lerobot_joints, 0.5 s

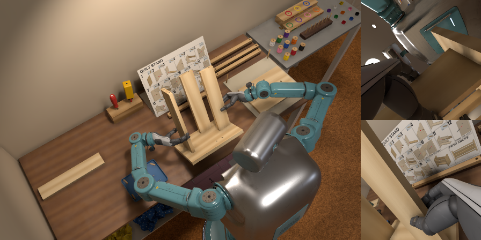R joints 77 71 -76 124 -85 29 -90, 464 -126 1020, -12 96 -24, 86 -2 -51, 11, tips 15 34 124, 20 60 125, 4 61 125. L joints 74 36 -80 62 -1 102 14, 466 110 1016, -2 -100 -1, 87 -1 -50, 84, tips 18 3 125, 21 -96 126, 4 -96 125. Torso joints 266. Base. Camera -157 521 2397, 43 -28 -86, -57 -82 -2
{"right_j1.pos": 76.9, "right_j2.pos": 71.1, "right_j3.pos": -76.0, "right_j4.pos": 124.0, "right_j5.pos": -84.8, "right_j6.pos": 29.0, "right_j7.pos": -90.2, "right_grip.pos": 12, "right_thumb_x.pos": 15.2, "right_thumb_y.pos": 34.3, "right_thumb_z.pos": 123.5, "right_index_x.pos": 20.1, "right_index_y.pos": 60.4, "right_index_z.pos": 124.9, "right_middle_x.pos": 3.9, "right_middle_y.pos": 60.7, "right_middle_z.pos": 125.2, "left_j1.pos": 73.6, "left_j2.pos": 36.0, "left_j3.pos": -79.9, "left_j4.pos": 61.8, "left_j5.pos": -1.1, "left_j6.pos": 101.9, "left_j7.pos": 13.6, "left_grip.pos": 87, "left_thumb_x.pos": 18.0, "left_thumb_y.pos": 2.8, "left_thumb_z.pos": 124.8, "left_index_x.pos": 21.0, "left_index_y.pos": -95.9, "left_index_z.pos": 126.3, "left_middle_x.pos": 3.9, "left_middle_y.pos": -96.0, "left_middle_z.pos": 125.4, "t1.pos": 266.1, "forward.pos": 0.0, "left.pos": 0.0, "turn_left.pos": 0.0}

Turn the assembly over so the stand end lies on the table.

{"right_j1.pos": 62.9, "right_j2.pos": 75.5, "right_j3.pos": -74.3, "right_j4.pos": 129.9, "right_j5.pos": -120.1, "right_j6.pos": 8.9, "right_j7.pos": -81.7, "right_grip.pos": 0, "right_thumb_x.pos": 20.6, "right_thumb_y.pos": 73.2, "right_thumb_z.pos": 102.3, "right_index_x.pos": 20.0, "right_index_y.pos": 34.4, "right_index_z.pos": 112.4, "right_middle_x.pos": 4.8, "right_middle_y.pos": 44.1, "right_middle_z.pos": 117.1, "left_j1.pos": 74.1, "left_j2.pos": 40.7, "left_j3.pos": -79.5, "left_j4.pos": 71.1, "left_j5.pos": -13.1, "left_j6.pos": 97.2, "left_j7.pos": -4.2, "left_grip.pos": 72, "left_thumb_x.pos": 16.0, "left_thumb_y.pos": -45.2, "left_thumb_z.pos": 119.8, "left_index_x.pos": 20.1, "left_index_y.pos": -65.0, "left_index_z.pos": 126.2, "left_middle_x.pos": 4.9, "left_middle_y.pos": -83.0, "left_middle_z.pos": 125.5, "t1.pos": 266.3, "forward.pos": 0.0, "left.pos": 0.0, "turn_left.pos": 0.0}
